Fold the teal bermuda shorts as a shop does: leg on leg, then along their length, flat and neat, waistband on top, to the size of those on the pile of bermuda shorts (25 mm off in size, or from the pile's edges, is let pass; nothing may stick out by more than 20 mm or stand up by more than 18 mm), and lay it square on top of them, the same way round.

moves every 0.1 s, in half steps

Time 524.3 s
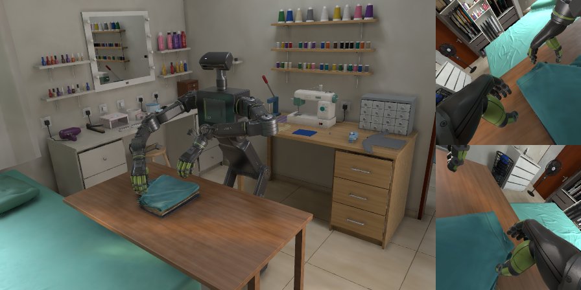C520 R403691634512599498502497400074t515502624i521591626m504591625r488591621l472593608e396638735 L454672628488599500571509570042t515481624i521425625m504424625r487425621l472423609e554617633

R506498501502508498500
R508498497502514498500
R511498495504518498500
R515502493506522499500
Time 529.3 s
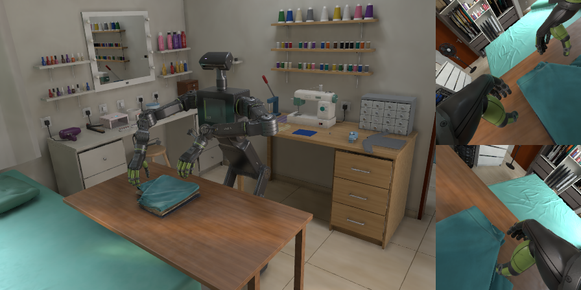C520 R398684641512599504464508407073t515502624i521591626m504591626r488591621l472593608e391631739 L454672628488599500571509570042t515481624i521425625m504424625r487425621l472423609e554617633

R478484518500496502500
R484490515
R491492509
R495496506
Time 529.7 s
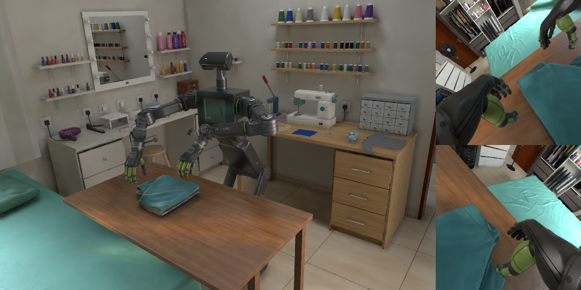C520 R394682644511599504465508407073t515502624i521591626m504591626r488591621l472593608e390630742 L454672628488599500571509570042t515481624i521425625m504424625r487425621l472423609e554617633

hold
hold
R502498504
R505498507
R509498511
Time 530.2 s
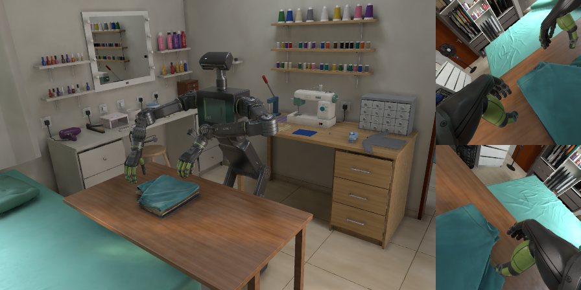C520 R394681644511599504465508407073t515502624i521591626m504591626r488591621l472593608e389630742 L454672628488599500571509570042t515481624i521425625m504424625r487425621l472423609e554617633

R516500520498502500500
R521500526498506500500
R529500535498508500500
R534500540498508500500
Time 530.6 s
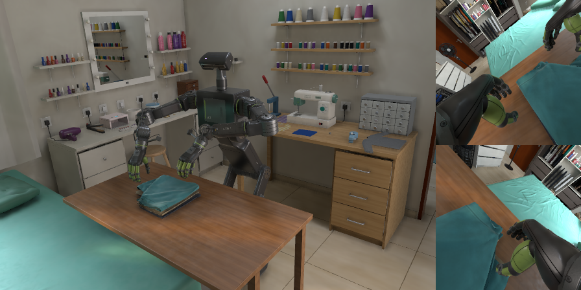C520 R399682649511599503462507408073t515502624i521591626m504591626r488591621l472593608e387631747 L454672628488599500571509570042t515481624i521425625m504424625r487425621l472423609e554617633

R538502544498508500500e487500529
R540504546500510500500
R540504546500510500500
R540506546498508500500
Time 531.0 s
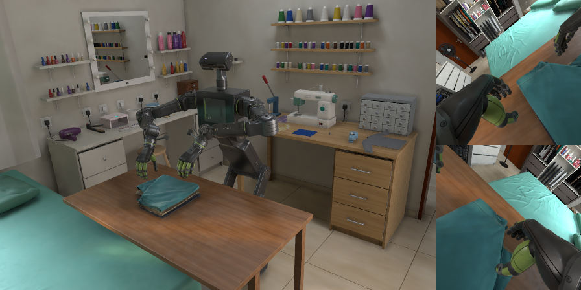C520 R407683659511599501455506411073t515502624i521591626m504591626r488591621l472593608e385632753 L454672628488599500571509570042t515481624i521425625m504424625r487425621l472423609e554617633

R539506548498508500500
R540506546498510500500
R538506546500510500500
R540506546500510500500
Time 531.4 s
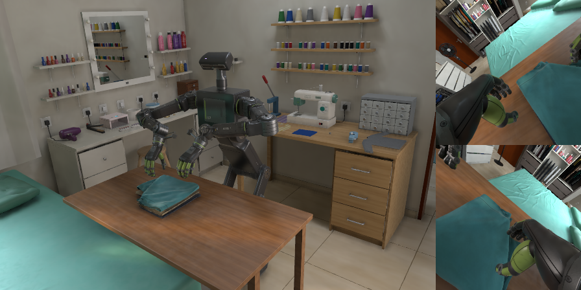C520 R414684667511599498450504414073t515502624i521591626m504591626r488591621l472593608e384634758 L454672628488599500571509570042t515481624i521425625m504424625r487425621l472423609e554617633

R539506548498508500500e498506516
R541508550498506500500
R543508553498506500500
R545510555
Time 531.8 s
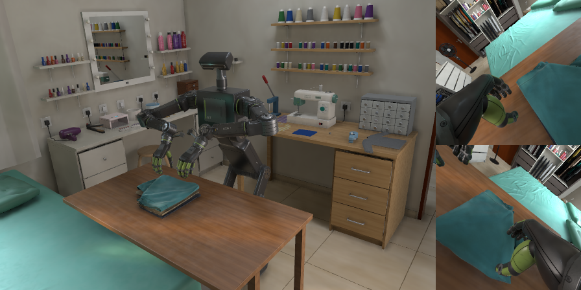C520 R423686679510599496444503417073t515502624i521591626m504591626r488591621l472593608e383637762 L454672628488599500571509570042t515481624i521425625m504424625r487425621l472423609e554617633

R547508557500504500500
R547510555500506500500
R545512553498506500500e506518505
R541514550498504500500e506518505
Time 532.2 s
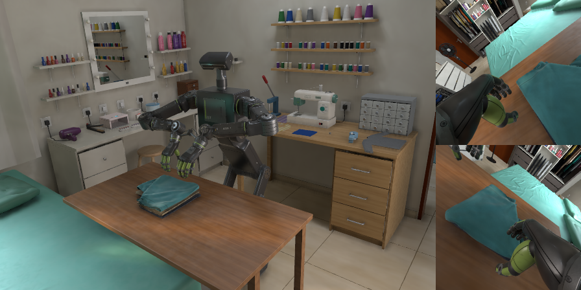C520 R433689690510599495441502419073t515502624i521591626m504591626r488591621l472593608e384641764 L454672628488599500571509570042t515481624i521425625m504424625r487425621l472423609e554617633

R536516544498504500500e508520503
R530520537500506500500
R523522528500504500500
R516526522500502500500
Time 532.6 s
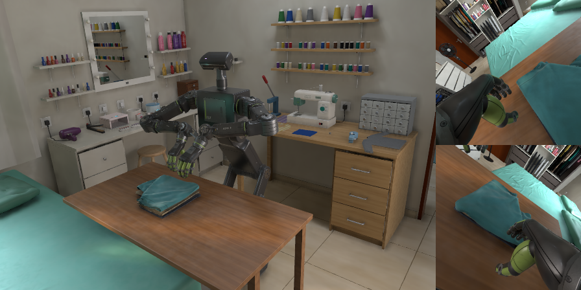C520 R439693698510599493438501421073t515502624i521591626m504591626r488591621l472593608e386646765 L454672628488599500571509570042t515481624i521425625m504424625r487425621l472423609e554617633

R511536515500502500500
R509544511
R505546509
R503540506
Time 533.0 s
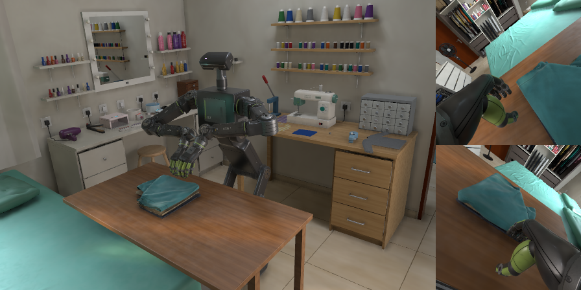C520 R441702701510599493438501422073t515502624i521591626m504591626r488591621l472593608e388651767 L454672628488599500571509570042t515481624i521425625m504424625r487425621l472423609e554617633

R502530504
R500518502e502502500
R500508500
hold
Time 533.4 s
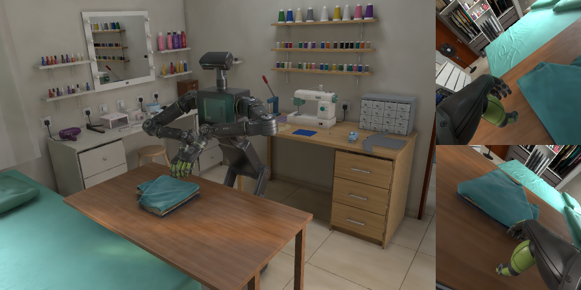C520 R441707701510599493438501422073t515502624i521591626m504591626r488591621l472593608e389653768 L454672628488599500571509570042t515481624i521425625m504424625r487425621l472423609e554617633

hold
hold
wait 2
R498498498
R494498495
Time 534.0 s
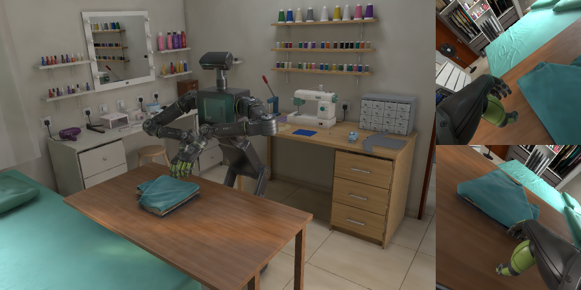C520 R441707700510599493438501422073t515502624i521591626m504591626r488591621l472593608e389653768 L454672628488599500571509570042t515481624i521425625m504424625r487425621l472423609e554617633

R493498493
R491498491
R491498491
R493498493
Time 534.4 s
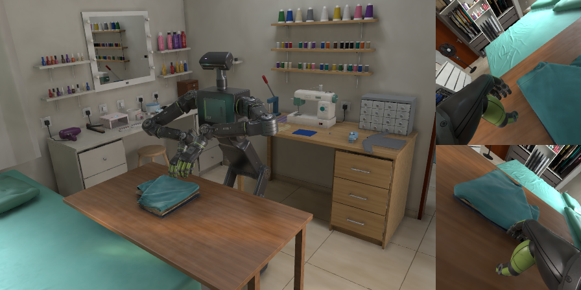C520 R439707698510599493438501422073t515502624i521591626m504591626r488591621l472593608e388652768 L454672628488599500571509570042t515481624i521425625m504424625r487425621l472423609e554617633

R493498493
R495498493
R496498496m500500499
hold
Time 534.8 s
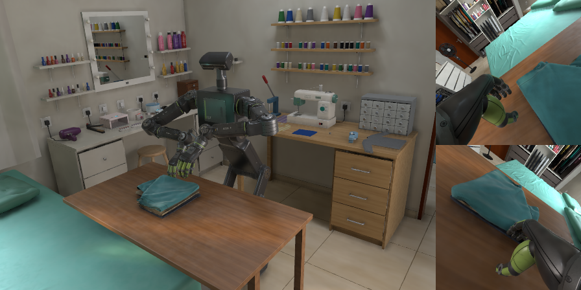C520 R438707697510599493438501422073t515502624i521591626m504590625r488591621l472593608e388651767 L454672628488599500571509570042t515481624i521425625m504424625r487425621l472423609e554617633

hold
Rm499501500
hold
Rm500502500
R504500502
R510498505
R515498508
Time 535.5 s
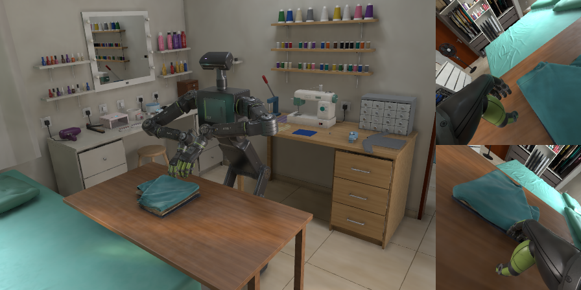C520 R439707697510599493438501422074t515502624i521591626m504591625r488591621l472593608e388652767 L454672628488599500571509570042t515481624i521425625m504424625r487425621l472423609e554617633

R519498508
R521498508m500500501
R521498506m500499500
R518498506m500499500
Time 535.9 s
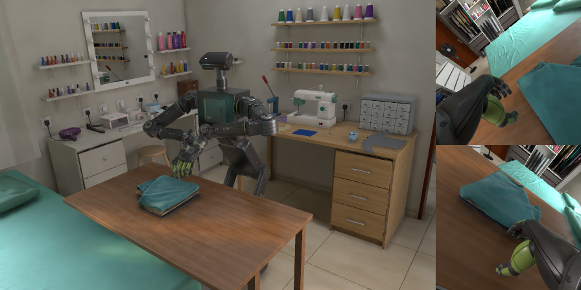C520 R443707698510599493438501422073t515502624i521591626m504591625r488591621l472593608e390654765 L454672628488599500571509570042t515481624i521425625m504424625r487425621l472423609e554617633

R514500505
hold
hold
hold
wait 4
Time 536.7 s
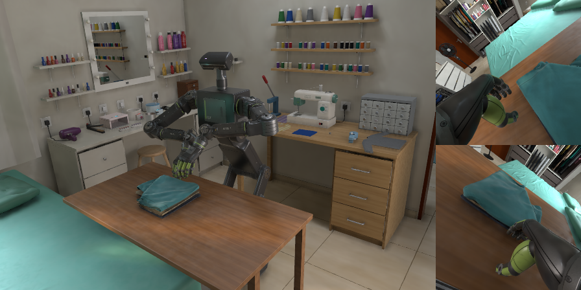C520 R444707699510599493438501422073t515502624i521591626m504591625r488591621l472593608e391655765 L454672628488599500571509570042t515481624i521425625m504424625r487425621l472423609e554617633

R504498498
R509498493e504498484
R517498488e509502475
R522498482e513508469
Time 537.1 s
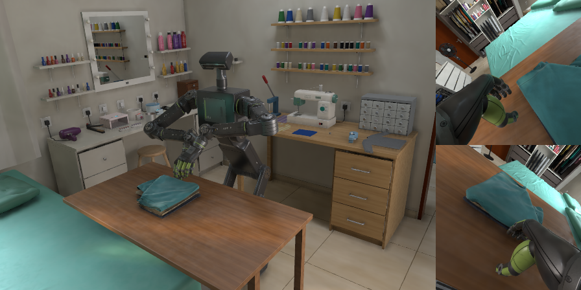C520 R447707697510599493438501422073t515502624i521591626m504591625r488591621l472593608e392655762 L454672628488599500571509570042t515481624i521425625m504424625r487425621l472423609e554617633

R528498479e520514464
R533498475e522514460
R533498475e524512460
R529498475e524510464
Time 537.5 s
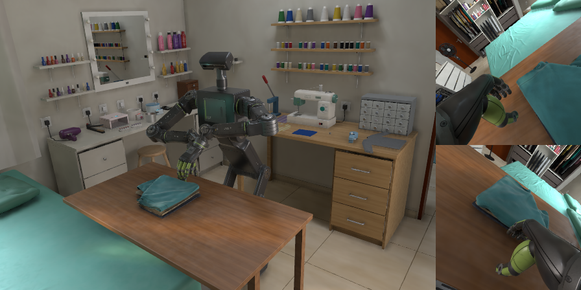C520 R453707691510599493438501422073t515502624i521591626m504591625r488591621l472593608e397658754 L454672628488599500571509570042t515481624i521425625m504424625r487425621l472423609e554617633

R519498474e517506472
R509498475e510500479
R498498480
R493498485
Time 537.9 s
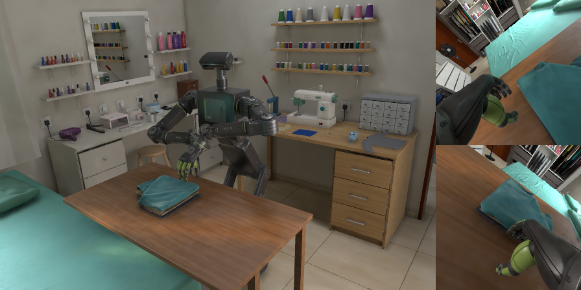C520 R454707686510599493438501422073t515502624i521591626m504591625r488591621l472593608e399659749 L454672628488599500571509570042t515481624i521425625m504424625r487425621l472423609e554617633

R491498491
R493498493
R494498495
R496498498
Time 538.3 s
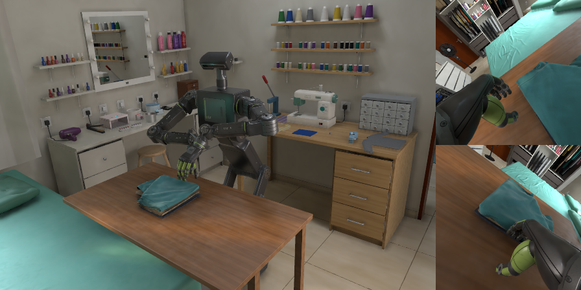C520 R453707684510599493438501422073t515502624i521591626m504590625r488591621l472593608e399658749 L454672628488599500571509570042t515481624i521425625m504424625r487425621l472423609e554617633

R496498500
hold
hold
R500498502m500502501
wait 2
R504498504m500501500
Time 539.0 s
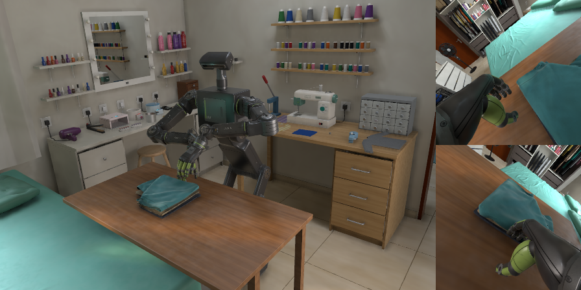C520 R453707684510599493438501422073t515502624i521591626m504591626r488591621l472593608e399658749 L454672628488599500571509570042t515481624i521425625m504424625r487425621l472423609e554617633

R507498507
R511498509m500501499
R515498512
R521500512m500500499
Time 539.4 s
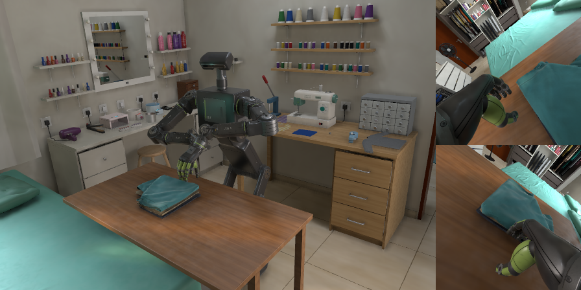C520 R455707685510599493438501422074t515502624i521591626m504592625r488591621l472593608e400659748 L454672628488599500571509570042t515481624i521425625m504424625r487425621l472423609e554617633

R525500509m500499500
R524498502
R523498494
R528498485e521502470
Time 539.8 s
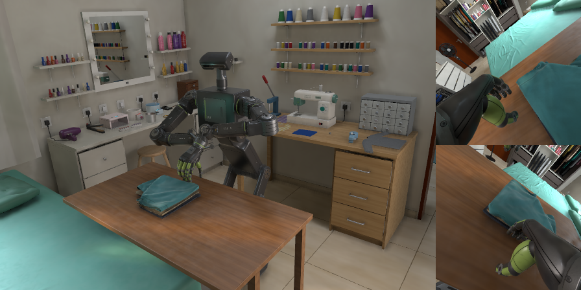C520 R461707685510599493438501422073t515502624i521591626m504591625r488591621l472593608e403661745 L454672628488599500571509570042t515481624i521425625m504424625r487425621l472423609e554617633

R530498479
R535498475
R535498475
R530498477
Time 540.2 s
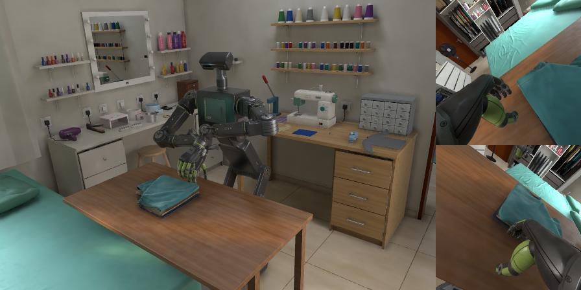C520 R468707679510599493438501422073t515502624i521591626m504591625r488591621l472593608e410662738 L454672628488599500571509570042t515481624i521425625m504424625r487425621l472423609e554617633

R524498478
R518498480
R510498481
R501498486
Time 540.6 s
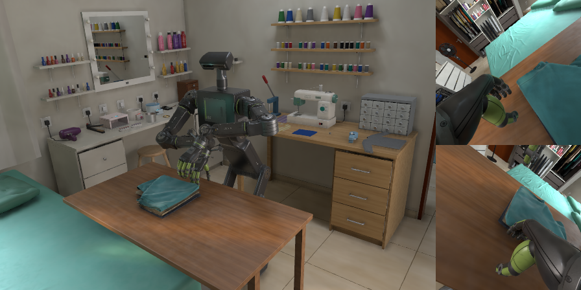C520 R471707674510599493438501422073t515502624i521591626m504591625r488591621l472593608e414663734 L454672628488599500571509570042t515481624i521425625m504424625r487425621l472423609e554617633

R495498487e499490492
R493498489
R493496491
R493496493
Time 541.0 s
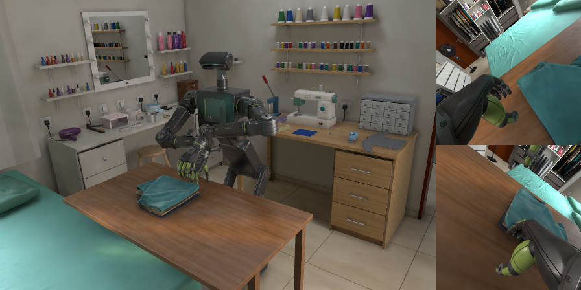C520 R470707672510599493438501422073t515502624i521591626m504591625r488591621l472593608e414662733 L454672628488599500571509570042t515481624i521425625m504424625r487425621l472423609e554617633

R492498495
R494498497
R496498498
hold
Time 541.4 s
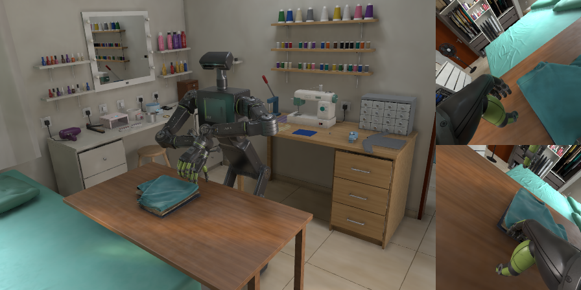C520 R469707671510599493438501422073t515502624i521591626m504590625r488591621l472593608e414661733 L454672628488599500571509570042t515481624i521425625m504424625r487425621l472423609e554617633

hold
R505498509m500501500
R511498515
R514498521
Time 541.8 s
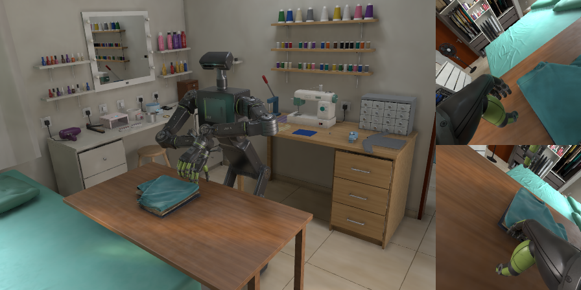C520 R471707672510599493438501422073t515502624i521591626m504591625r488591621l472593608e414662733 L454672628488599500571509570042t515481624i521425625m504424625r487425621l472423609e554617633

R516496526
R506490525
R494482520
R480468518e475484506
